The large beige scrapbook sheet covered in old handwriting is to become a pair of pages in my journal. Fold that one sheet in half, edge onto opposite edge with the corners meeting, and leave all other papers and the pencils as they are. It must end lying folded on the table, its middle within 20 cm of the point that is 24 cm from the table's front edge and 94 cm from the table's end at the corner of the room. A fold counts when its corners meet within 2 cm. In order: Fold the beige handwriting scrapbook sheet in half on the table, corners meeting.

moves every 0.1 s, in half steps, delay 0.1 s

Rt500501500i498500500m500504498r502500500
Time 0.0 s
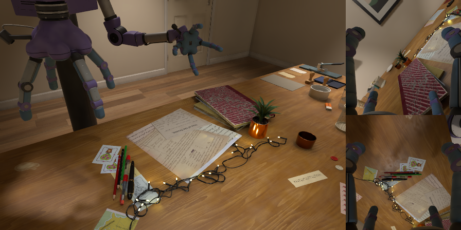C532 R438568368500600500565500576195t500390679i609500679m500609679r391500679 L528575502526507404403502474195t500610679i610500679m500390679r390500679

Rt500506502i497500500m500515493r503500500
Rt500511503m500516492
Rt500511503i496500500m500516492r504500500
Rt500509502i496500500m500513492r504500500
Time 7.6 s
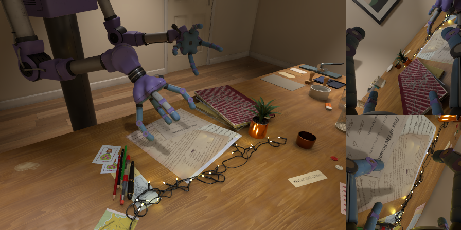C532 R498611409558574467520447417185t500434677i590500679m500639661r410500679 L528575502526507404403502474195t500610679i610500679m500390679r390500679

R498494527498490522500
R496492527497490520500
R496490527499490520500
R497490525499490520500
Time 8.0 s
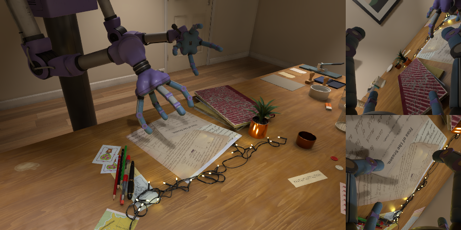C532 R497609414549581469533449420185t500434677i590500679m500639661r410500679 L528575502526507404403502474195t500610679i610500679m500390679r390500679

R495490521499488520500
R495488521498488518500
R495488521498490516500
R495488519498490516500
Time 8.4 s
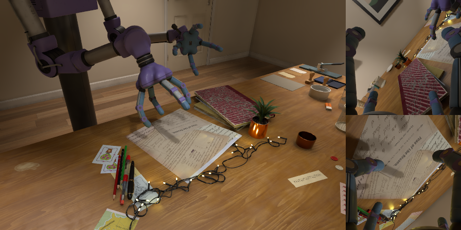C532 R496607420540587471548454425185t500434677i590500679m500639661r410500679 L528575502526507404403502474195t500610679i610500679m500390679r390500679

R494488517499490513500
R495488515499492513500
R495488515498492511500
R497488514500492511500
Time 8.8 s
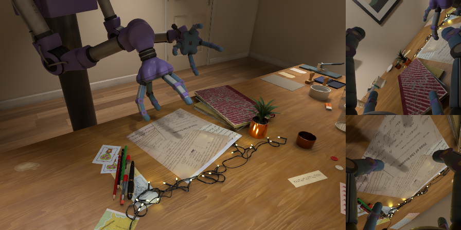C532 R494604423533590473557458430185t500434677i590500679m500639661r410500679 L528575502526507404403502474195t500610679i610500679m500390679r390500679

R495490510499494509500
R497492510499494509500
R497492510498494507500
R498492507498494507500
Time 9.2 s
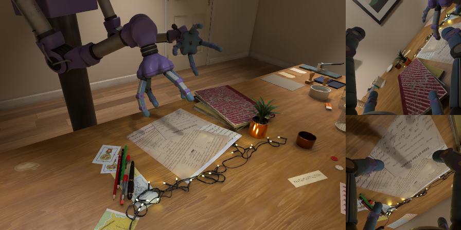C532 R493602426529592474563461433185t500434677i590500679m500639661r410500679 L528575502526507404403502474195t500610679i610500679m500390679r390500679

R498494505
R497496503500498504500
R497496503
R499498503501498502500
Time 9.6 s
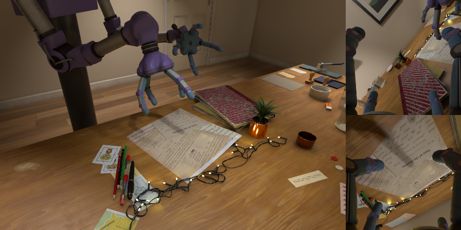C532 R492601427527593474566462435185t500434677i590500679m500639661r410500679 L528575502526507404403502474195t500610679i610500679m500390679r390500679

hold
hold
R501524502511500511500
R499550503521500520500
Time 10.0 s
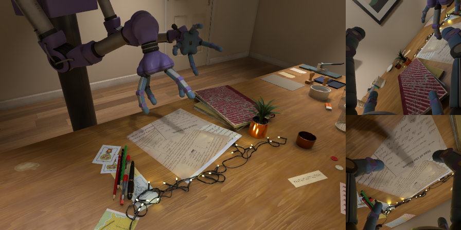C532 R492603427524594477567467434185t500434677i590500679m500639661r410500679 L528575502526507404403502474195t500610679i610500679m500390679r390500679

R500564500525500525500
R500566500525500527500
R501568497525500525500
R502568495524500523500
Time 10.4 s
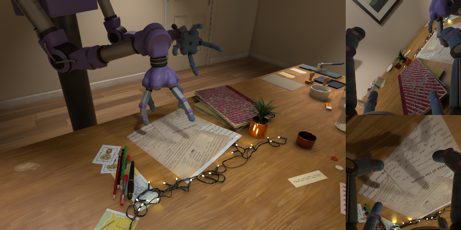C532 R492616428507599492571489430185t500434677i590500679m500639661r410500679 L528575502526507404403502474195t500610679i610500679m500390679r390500679

R500554496517500517500
R503536497510500509500
R502518499506500504500
hold
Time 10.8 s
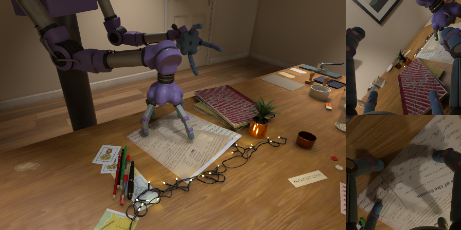C532 R492626428496600504571505430185t500434677i590500679m500639661r410500679 L528575502526507404403502474195t500610679i610500679m500390679r390500679

hold
Ri499500500
hold
hold
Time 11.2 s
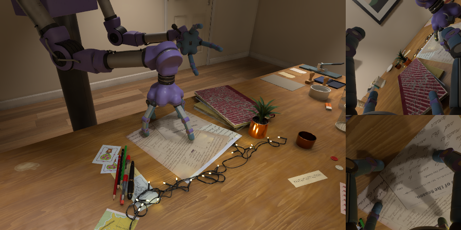C532 R492626427496600504571505430185t500434677i590500679m500639661r410500679 L528575502526507404403502474195t500610679i610500679m500390679r390500679

R500502500
R500504500
hold
Ri500501500r501500500
Rr502501499
hold
Ri498501500r511501500
Ri487501500r511500500
Rr510500501
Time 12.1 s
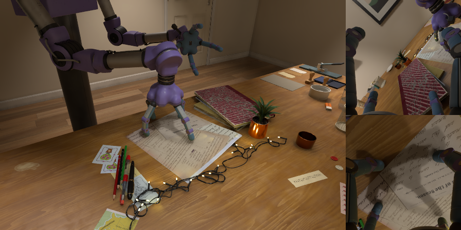C532 R492627427496600504571505430185t500434677i590500679m500639661r412500678 L528575502526507404403502474195t500610679i610500679m500390679r390500679

Rr511500501
Rr506500501
Ri493501500r504500500
Ri492501500r504499500
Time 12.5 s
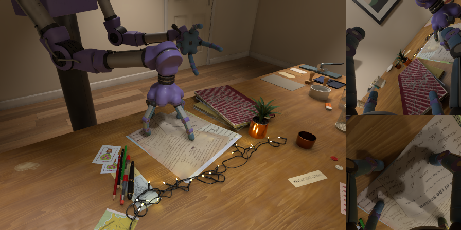C532 R492626427496600504571505430185t500434677i581500679m500639661r418500679 L528575502526507404403502474195t500610679i610500679m500390679r390500679

Rt500499501i492501500
Ri492501500r502500501
R498504501500500500500t500498501
hold
Rr504500500
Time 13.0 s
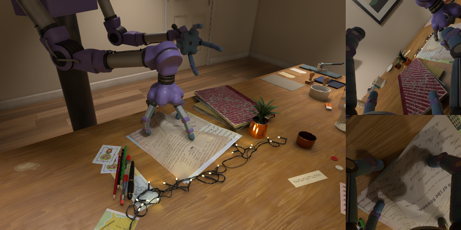C532 R492626428496600503571505430187t500432678i576501678m500639661r418500679 L528575502526507404403502474195t500610679i610500679m500390679r390500679

Rr506499500
Ri493499500r513499500
Ri495499500r510499500
Ri496499500r509500500
Rr511500500
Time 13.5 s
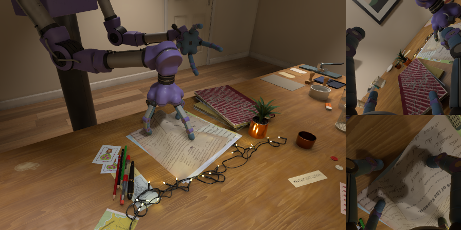C532 R492626427496600503571505430187t500432679i574500678m500639661r424500679 L528575502526507404403502474195t500610679i610500679m500390679r390500679

Ri496500501r507500500
Ri494499501r504500500
Rt500499500i492500501r501500500
Ri491500501
hold
